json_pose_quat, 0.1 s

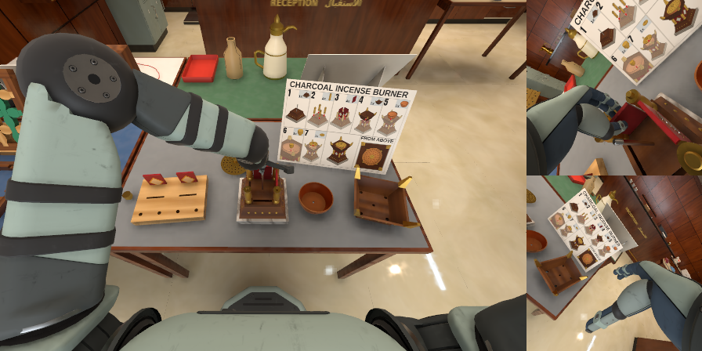R 305 -473 418, 0 0 -100, 100 0 0, 81, tips 13 -11 103, 20 89 104, 5 90 105, -9 34 55. L 507 1 145, 0 -2 -100, -100 6 0, 11, tips 11 -27 104, 19 -51 105, 4 -50 104, -8 -35 48. Base. Head 0 55. Camera 125 -2 656, 57 0 -82, 0 -100 0
{"right": {"position": [0.305, -0.473, 0.418], "rotation": [0.001, -0.707, -0.707, 0.000], "gripper": 0.081, "thumb": [0.013, -0.011, 0.103], "index": [0.020, 0.089, 0.104], "middle": [0.005, 0.090, 0.105], "ring": [-0.009, 0.034, 0.055]}, "left": {"position": [0.507, 0.001, 0.145], "rotation": [0.006, 0.686, -0.728, 0.006], "gripper": 0.011, "thumb": [0.011, -0.027, 0.104], "index": [0.019, -0.051, 0.105], "middle": [0.004, -0.050, 0.104], "ring": [-0.008, -0.035, 0.048]}, "base": [0.000, 0.000, 0.000], "head": [0.002, 0.966]}

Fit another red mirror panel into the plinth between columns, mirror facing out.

{"right": {"thumb": [0.013, -0.010, 0.103]}, "left": {"position": [0.507, 0.002, 0.160], "gripper": 0.013, "index": [0.020, -0.052, 0.105], "middle": [0.004, -0.052, 0.105], "ring": [-0.008, -0.034, 0.053]}, "head": [0.000, 0.965]}
